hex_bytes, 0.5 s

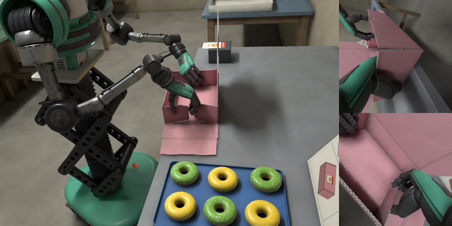R -12 585 870, -8 100 -2, 98 9 17, 43, tips 11 17 124, 22 74 125, 4 77 125, -12 76 121, -28 77 109. L 62 621 1129, 63 78 -7, 14 -3 99, 8, tips 15 -34 124, 21 -55 124, 4 -59 124, -13 -60 121, -27 -59 109. Base. Camera 1442, -6 56 82, 99 10 0

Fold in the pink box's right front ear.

A8D6D18388EB853AE49C27FF7ED8037F78198037FF7E67FD80083E8008028408008057FF7FD800800800FFF800800800800800800800800800800800800800800800800800800
